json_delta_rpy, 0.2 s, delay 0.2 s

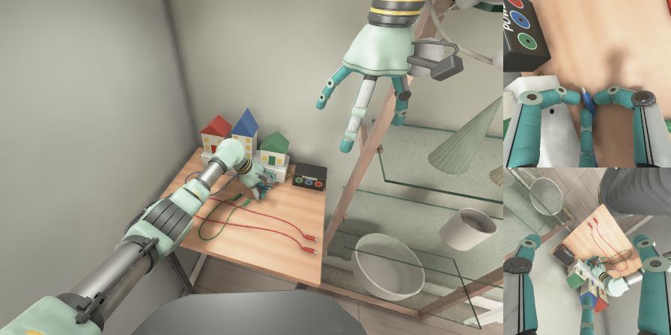R 446 -206 408, 0 -1 -100, 0 100 -1, 142, tips 0 -82 147, 71 41 147, -71 41 147. L 643 -80 8, 14 -51 -85, -95 19 -26, 23, tips 0 20 133, 17 -10 133, -16 -11 133. Base. Head -2 43. Camera 110 -4 611, 73 -3 -68, -4 -100 0

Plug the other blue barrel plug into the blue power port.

{"left": {"grip": 0.17, "middle": {"middle_x": -1.0, "middle_y": 0.2, "middle_z": 0.0}}}
